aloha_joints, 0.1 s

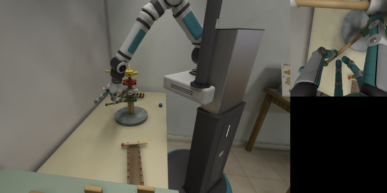R joints -66 33 113 -36 28 -92, 342 456 193, 33 5 -94, -93 -14 -33, 19, tips 0 -18 146, 107 -34 135, 10 14 146, -10 14 146, -106 -34 135. Torso joints 700. Base. Camera -415 747 576, 75 -52 -41, -57 -82 0
[-1.147, 0.571, 1.969, -0.630, 0.496, -1.601, 0.12, 0.000, -0.018, 0.146, 0.107, -0.034, 0.135, 0.010, 0.014, 0.146, -0.010, 0.014, 0.146, -0.106, -0.034, 0.135, 0.700, 0.000, 0.000, 0.000]

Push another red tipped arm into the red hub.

[-1.183, 0.574, 1.909, -0.564, 0.589, -1.578, 0.14, 0.000, -0.019, 0.146, 0.113, -0.037, 0.130, 0.011, 0.015, 0.146, -0.011, 0.015, 0.146, -0.110, -0.035, 0.132, 0.700, 0.000, 0.000, 0.000]
